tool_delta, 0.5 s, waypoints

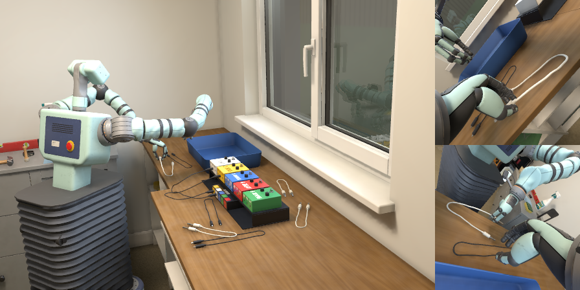R -191 660 2375, 0 100 0, -99 0 11, 20, tips 13 23 105, 20 56 106, 5 56 105. L -336 752 2333, 0 100 -1, -98 0 -20, 7, tips 13 -28 104, 21 -45 105, 6 -49 105. Base. Camera 804, -2 29 96, 100 5 0

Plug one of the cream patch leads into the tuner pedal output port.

R551562550500500487501t500500500i500499500m500499500 L512567452500500500493t502482493i498508497m499509496 B500500500
